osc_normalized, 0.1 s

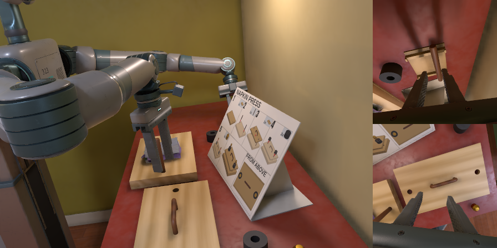R 466 -253 188, 5 -2 -100, -42 -91 0, 59. L 773 263 77, 3 -57 -82, 100 -4 7, 35. Base. Camera 557 -965 565, -2 93 -36, 99 -3 -14

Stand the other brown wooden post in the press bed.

[0.000, 0.000, 0.000, 0.000, 0.000, 0.000, 0.08, 0.005, 0.000, -0.002, 0.000, 0.000, 0.000, 0.45, 0.000, 0.000, 0.000]
